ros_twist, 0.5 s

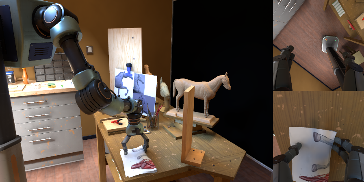R 301 -428 798, 4 -3 -100, 73 -68 5, 85, tips 0 -55 145, 12 50 147, -12 45 147. L 314 327 1298, 0 0 -100, 0 -100 0, 126, tips 0 75 145, 12 -74 147, -12 -74 147. Camera -561 -846 1353, 87 42 -25, 43 -90 -1

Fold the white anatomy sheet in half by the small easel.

right_twist: {linear: {x: 0.019, y: 0.011, z: 0.013}, angular: {x: -0.13, y: -0.17, z: 0.14}}
right_gripper: {position: 0.070}
right_thumb: {thumb_x: 0.000, thumb_y: 0.000, thumb_z: 0.000}
right_index: {index_x: 0.000, index_y: 0.000, index_z: 0.000}
right_middle: {middle_x: 0.000, middle_y: 0.000, middle_z: 0.000}
left_twist: {linear: {x: -0.002, y: 0.000, z: 0.000}, angular: {x: 0.00, y: 0.00, z: 0.00}}
left_gripper: {position: 0.126}
left_thumb: {thumb_x: 0.000, thumb_y: 0.000, thumb_z: 0.000}
left_index: {index_x: 0.000, index_y: 0.000, index_z: 0.000}
left_middle: {middle_x: 0.000, middle_y: 0.000, middle_z: 0.000}
